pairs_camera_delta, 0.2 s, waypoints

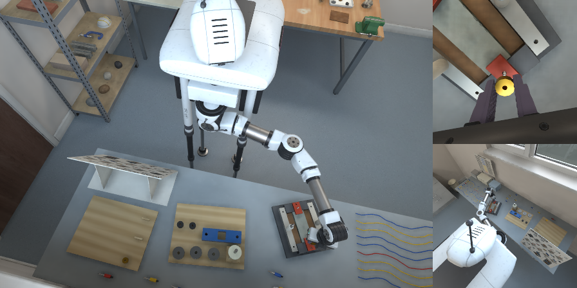R 422 425 1130, -2 49 87, 94 30 -14, 24. Base. Camera 1284, 3 -49 -87

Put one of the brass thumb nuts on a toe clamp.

position x=-1 y=+4 z=+7 rotation rx=+0.0 ry=-0.1 rz=+0.3 grip=-24 | base forward=+0 left=+0 turn_left=+0.0
